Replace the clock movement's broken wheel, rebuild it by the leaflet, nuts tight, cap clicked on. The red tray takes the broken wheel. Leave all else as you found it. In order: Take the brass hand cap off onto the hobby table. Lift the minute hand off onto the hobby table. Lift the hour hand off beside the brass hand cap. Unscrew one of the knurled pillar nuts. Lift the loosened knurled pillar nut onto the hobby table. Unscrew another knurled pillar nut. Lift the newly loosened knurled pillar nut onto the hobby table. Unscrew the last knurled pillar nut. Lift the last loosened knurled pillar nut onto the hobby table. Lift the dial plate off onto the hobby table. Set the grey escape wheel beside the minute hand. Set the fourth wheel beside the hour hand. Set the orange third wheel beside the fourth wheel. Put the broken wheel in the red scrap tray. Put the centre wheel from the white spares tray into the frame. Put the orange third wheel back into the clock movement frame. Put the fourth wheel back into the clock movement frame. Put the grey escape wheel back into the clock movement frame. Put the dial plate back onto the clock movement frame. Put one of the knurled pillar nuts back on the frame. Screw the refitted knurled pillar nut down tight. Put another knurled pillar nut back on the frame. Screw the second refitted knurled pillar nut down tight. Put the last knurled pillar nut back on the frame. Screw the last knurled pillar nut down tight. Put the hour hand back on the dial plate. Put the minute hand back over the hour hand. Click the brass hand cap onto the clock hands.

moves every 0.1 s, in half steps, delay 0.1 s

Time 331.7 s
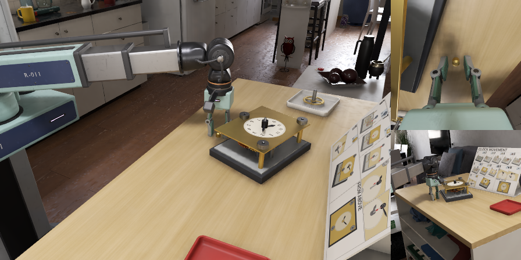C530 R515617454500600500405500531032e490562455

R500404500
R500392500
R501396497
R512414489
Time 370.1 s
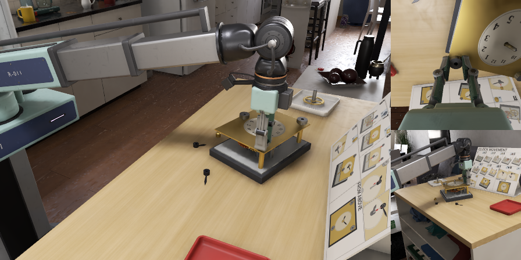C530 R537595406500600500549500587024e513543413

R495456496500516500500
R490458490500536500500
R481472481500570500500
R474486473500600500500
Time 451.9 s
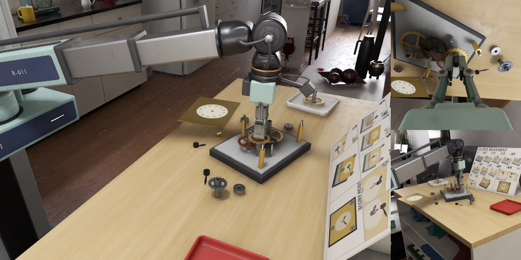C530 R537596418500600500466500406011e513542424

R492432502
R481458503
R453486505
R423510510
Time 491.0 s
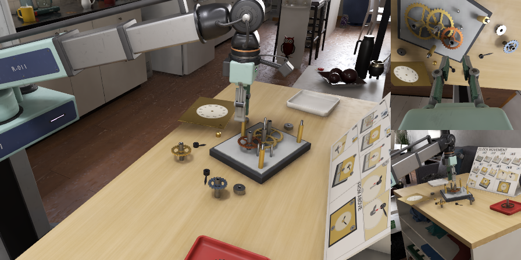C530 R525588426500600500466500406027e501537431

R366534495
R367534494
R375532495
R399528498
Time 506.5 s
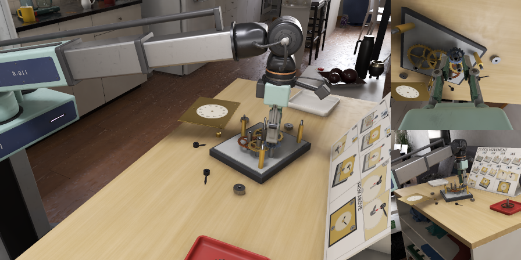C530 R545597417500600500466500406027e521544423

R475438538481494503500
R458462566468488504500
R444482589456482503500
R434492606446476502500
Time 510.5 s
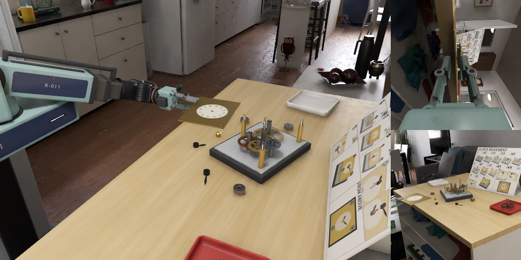C530 R498621509587500450500400500020e429612523

R509500495
hold
R502500499500500500480
hold
hold
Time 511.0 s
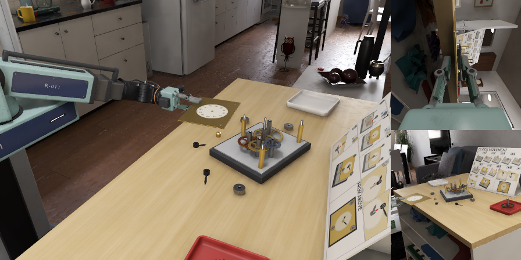C530 R500621508587500450500400500020e431612522

hold
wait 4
R500498500499500498500
R500492500498500496500
R500480500
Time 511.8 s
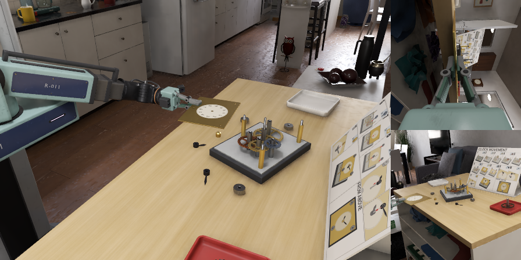C530 R500621508587500450500400500002e431612522

R500464500
R501438497
R502416492
R513402477498506496500
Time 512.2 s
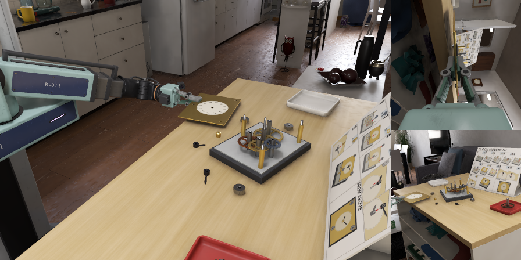C530 R500616508587499450499400500002e431609522

R522400461498512496500
R535404443496516497500
R545408428497520499500
R554422414497522499500
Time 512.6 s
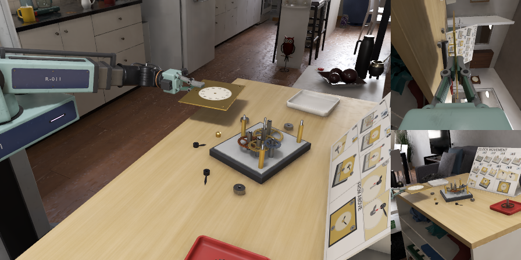C530 R502603504585499447499400500002e435596520

R560438404499524498500
R565462397498522496500
R568480391498522496500
R572496389499522498500
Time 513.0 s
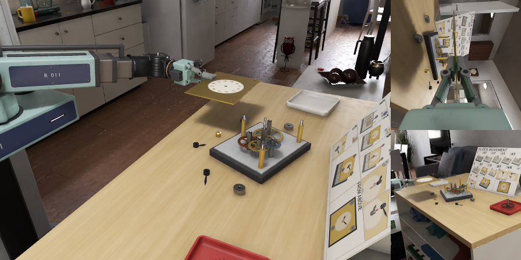C530 R512590488577499436499400501002e446588513

R571502387497522499500
R571506387497522499500
R571506387497522499500
R569506392499522498500
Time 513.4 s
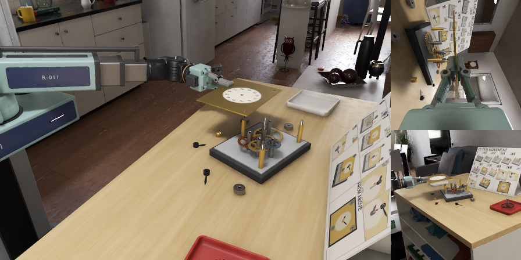C530 R523590470569498427499400501002e461588503

R564506400499520498500
R552504420499516498500
R537504442497512499500
R520502466
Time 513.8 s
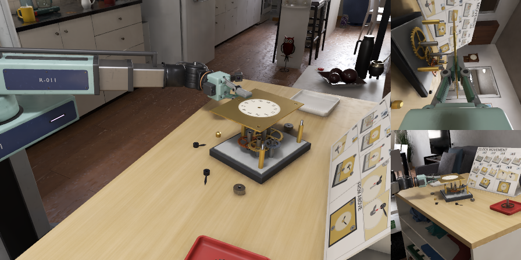C530 R534591453560498420499400501002e475589493

hold
hold
hold
hold
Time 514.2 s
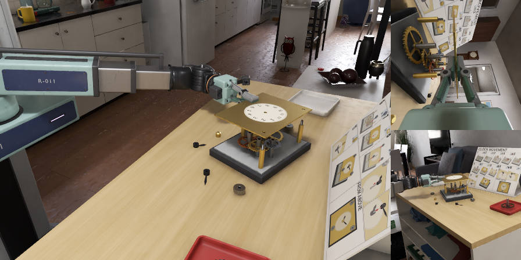C530 R536591449557498418499400502002e479590490

R502506499
R503514501
R503520501
R502524499
R500526500
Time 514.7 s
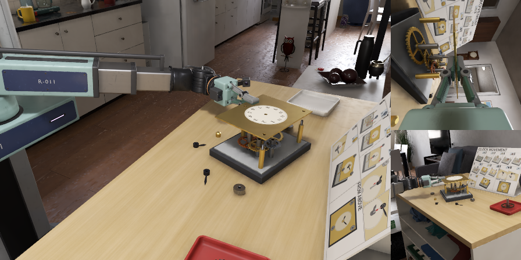C530 R537593449557498418499400502002e480591490

R500528500
R500528500
R500526500
R500526500
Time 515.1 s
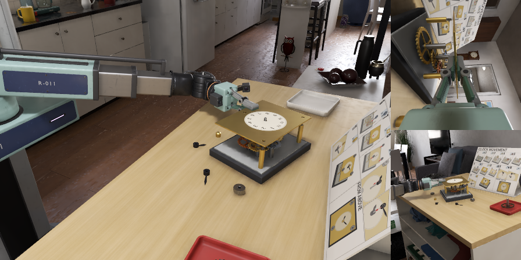C530 R537597449557497418499400502002e480595490

R500522500
R500516500
hold
hold
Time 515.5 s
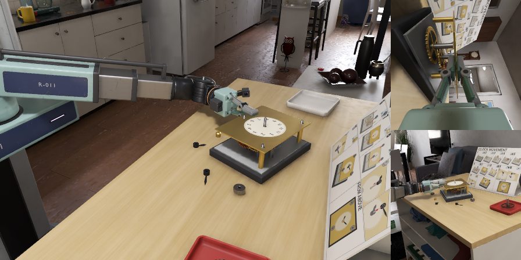C530 R537601449557498418499400502002e480598490

R500502500500502500500
hold
hold
R498502501502500499514
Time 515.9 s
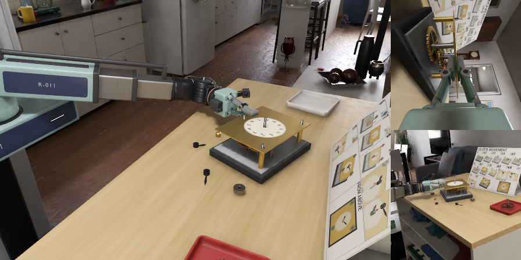C530 R537601449557498418499400502002e480598491

hold
hold
R500502500500500500500
hold
hold
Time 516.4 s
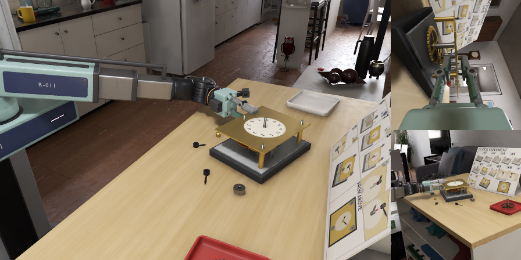C530 R537602449557498418499400502020e480598491

R500500500
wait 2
R491500512
R480500527
R471498543
R464494551
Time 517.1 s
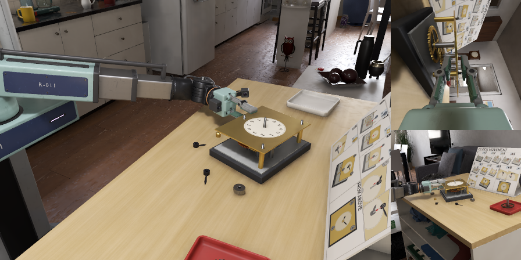C530 R536602450557498418499400502020e479598492

R469476544
R478454530503502501500
R490426515504504500500
R504408507509506500522
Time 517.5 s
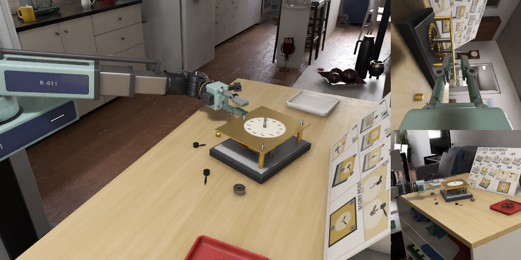C530 R531599457557498418499400501020e474596498

R522414504525516500500
R542436502544528501500
R568474504571542505500
R587506505591550508500
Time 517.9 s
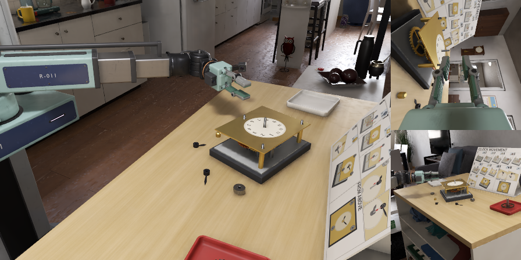C530 R532587458553505415499400493026e480580500

R601530509604552512500
R608542515611550515500
R609548516615544520500
R607554517616538522500
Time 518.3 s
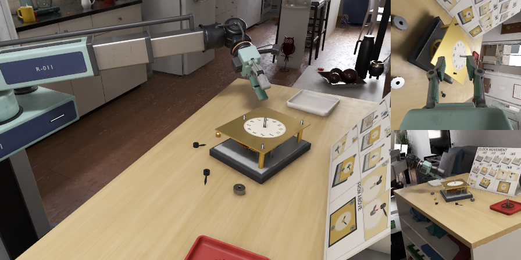C530 R546588459529549417494415448042e509559499

R594564518616528522500
R577574517613520521500
R555570514597512516500
R537558510575506512500
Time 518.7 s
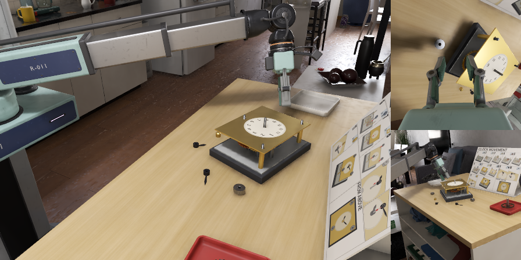C530 R563599461505594466486467406042e536549479

R519538506547502507500
hold
hold
hold
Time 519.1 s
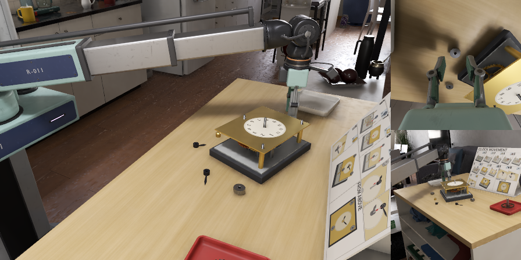C530 R568606463500600499484498401042e544552464

hold
hold
R498516501
R497530499
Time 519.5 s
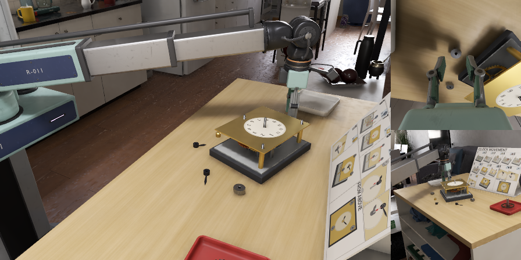C530 R568606463500600500484500401042e544552463

R497548499
R497554499
R500548500
R500536500
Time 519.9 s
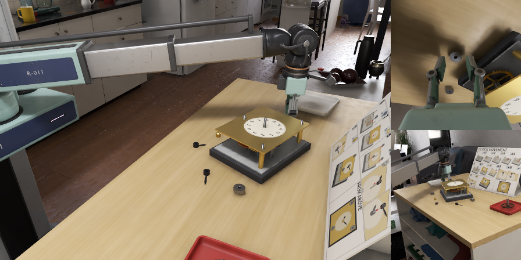C530 R568612463500600500484500401042e543558463

R500520500
hold
hold
R500502500500500500460
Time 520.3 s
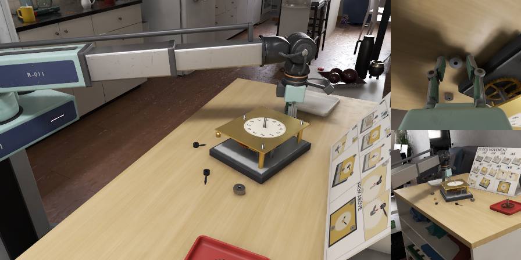C530 R568617463500600500484500401042e543562463

R500500500500500500460
R500500500500500500460
R500500500500500500471
hold
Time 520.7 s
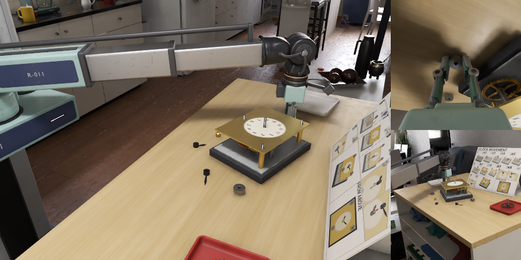C530 R568617463500600500484500401025e543562463

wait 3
R500484500
R500468500500496500500
R499446498500480500500
R500434496500456500500
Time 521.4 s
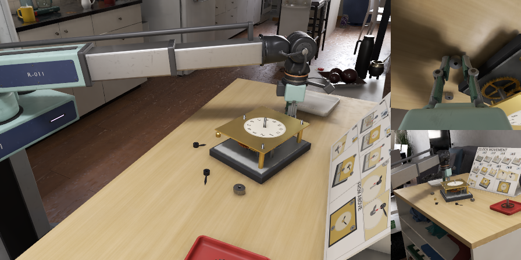C530 R568615463500600500485500401024e543560463

R499428494500424500500
R501430493500398500500
R501434488500380500500
R499438485500374500500
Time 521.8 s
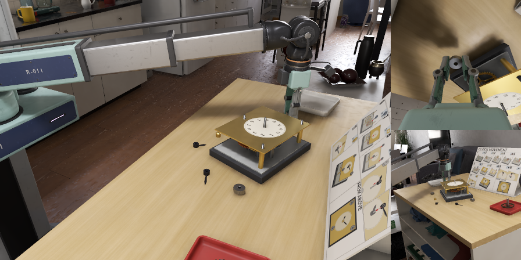C530 R568604462500600500519500402024e543551462

R499446478500370500500
R499452469500370500500
R499462460500370500500
R498470451500370500500
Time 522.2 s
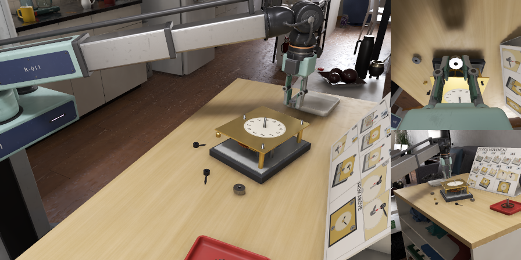C530 R568596459500600500572500431024e543542459

R498478442500370500500
R497484436500368500500
R498488433500368500500
R498492433500368500500
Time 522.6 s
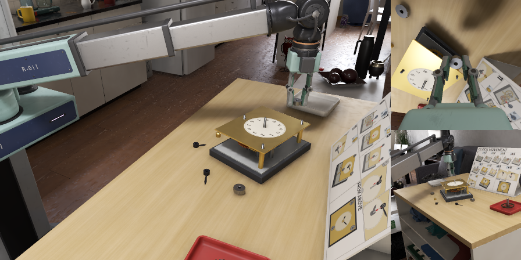C530 R567591451500600500600500496024e543539451

R498494433500370500500
R497498436500372500500
R498504446500386500500
R499508460499404498500
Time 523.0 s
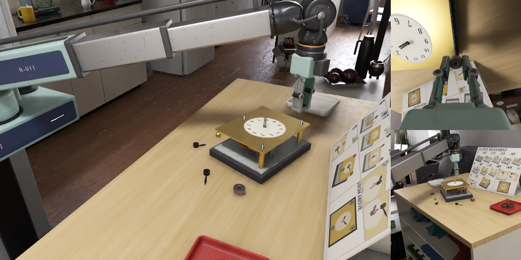C530 R567590439500600500572500570024e543538442

R499508478499436498500
hold
hold
hold
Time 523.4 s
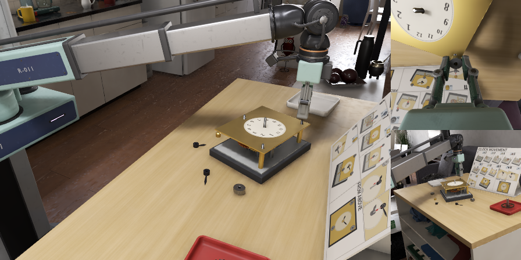C530 R567591434500600500538500592024e542539438

hold
hold
R502508499
R502516499
R502520499
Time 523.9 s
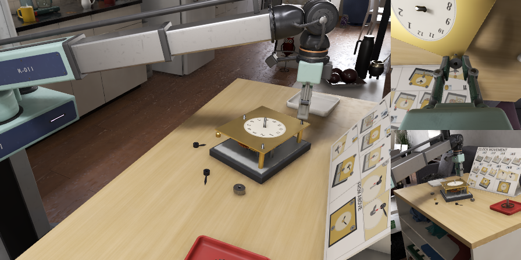C530 R567591434500600500535500594024e542539437

R502522499
R502520499
R502518499
R500512500
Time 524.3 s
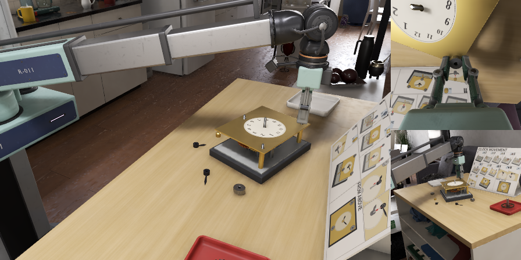C530 R567594434500600500535500594024e542542437

hold
hold
R500502500500550500500
R500502500500600500500
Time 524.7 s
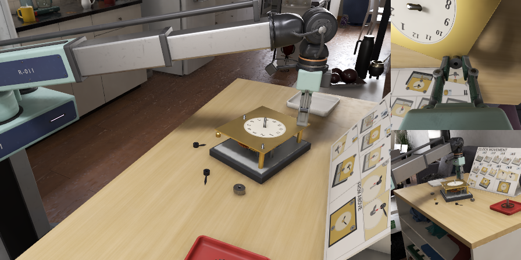C530 R567596434500600500535500594024e542543437

R500502500500638500500
R500502500500654500500
R500502500500660500500
R500502500500662500500
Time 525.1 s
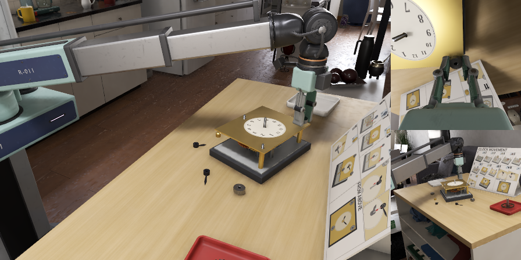C530 R567596434500600500577500564024e542543437

R500502500500662500500
R500502500500662500500
R502502499500664500500
R502502499500664500500
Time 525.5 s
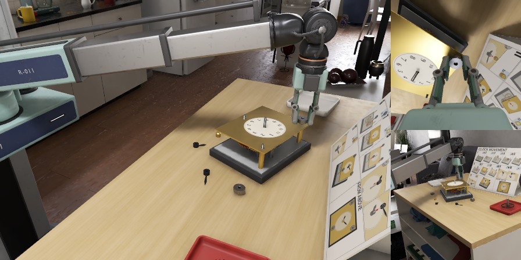C530 R567596434500600500595500470024e542543437

R502502499500664500500
R502502499500662500500
R502502499500662500500
R502502499500662500500
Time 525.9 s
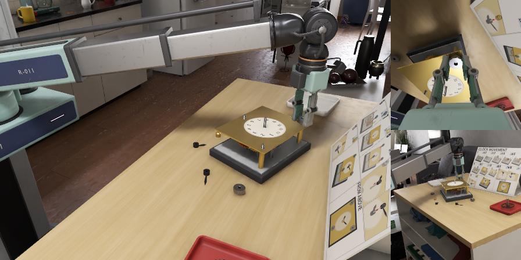C530 R567596434500600500535500406024e543543437

R502502499499664498500
R502502499499664498500
R502502499499664498500
R502502499500662500500
